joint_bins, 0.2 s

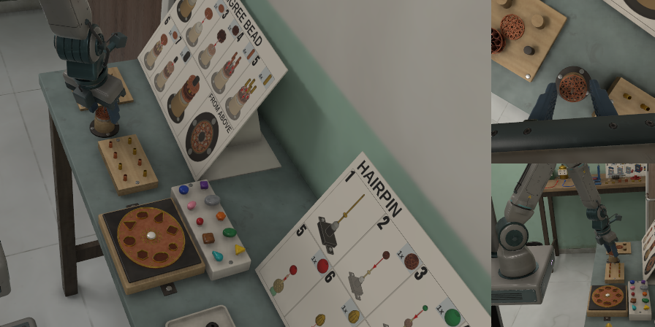R joints -25 29 5 132 -25 2 20, 439 222 48, 26 18 -95, 56 -83 0, 45. Torso joints 562. Base. Camera 105 -792 984, 41 59 -70, 88 -45 15

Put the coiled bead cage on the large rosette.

130 126 130 128 128 130 128 121 128 128 128 128
